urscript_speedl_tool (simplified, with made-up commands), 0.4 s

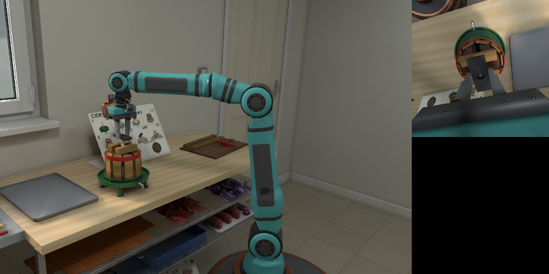R -334 430 1464, -1 100 0, -68 0 -73, 36. Base. Camera 671, 1 28 96, 100 -4 0

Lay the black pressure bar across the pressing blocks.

speedl(in_tool([0.000, -0.001, 0.059, 0.00, 0.00, 0.00]), a=5)
rq_move(196)
set_base([0.000, 0.000, 0.000])
